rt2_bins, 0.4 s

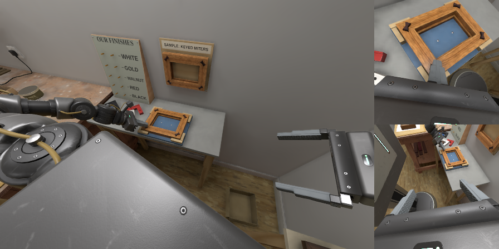R 325 -77 343, -8 79 -61, 97 20 14, 110. L 348 483 56, 59 -32 -74, -47 -88 0, 0. Camera 111 39 610, 52 35 -78, 55 -83 0

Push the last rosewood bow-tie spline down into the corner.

0 128 128 128 128 128 128 0 128 128 124 128 128 128 255
